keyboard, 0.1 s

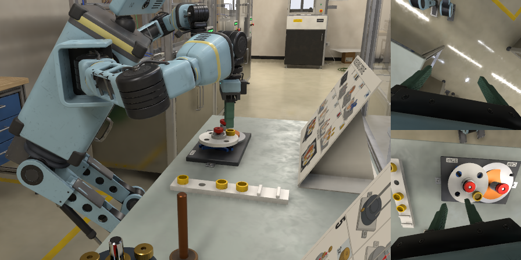R 89 309 996, 0 100 1, -1 -1 100, 41. L 10 247 1582, 0 100 1, -6 -1 100, 110. Base. Camera 422, 0 32 95, 100 1 0

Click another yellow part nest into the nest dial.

R> a4 s21 e3
